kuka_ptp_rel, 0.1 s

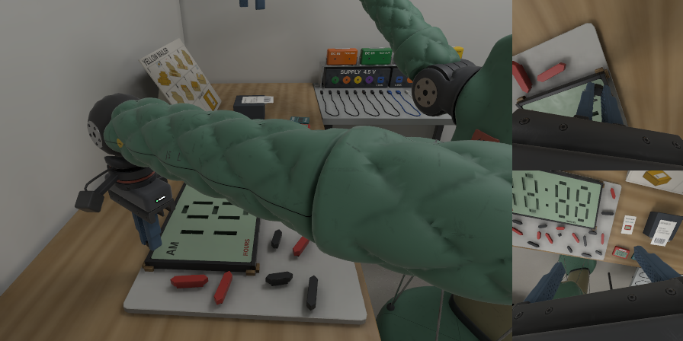R joints -4 126 31 110 -47 98 -146, 555 -419 408, 0 0 -100, 0 -100 0, 110. L joints 105 16 -102 79 105 -85 93, 869 -64 73, 0 0 -100, 53 -84 0, 13. Torso joints 465. Camera 831 403 450, -28 -82 -50, -94 33 -3

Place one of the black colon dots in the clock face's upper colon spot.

R: PTP_REL {A1 -0.04, A2 0.01, A3 -0.01, A4 0.06, A5 -0.02, A6 -0.07, A7 0.04}
L: PTP_REL {A1 0.31, A2 -1.09, A3 0.02, A4 1.14, A5 0.21, A6 0.41, A7 5.79}
L: GRIP(0.0)
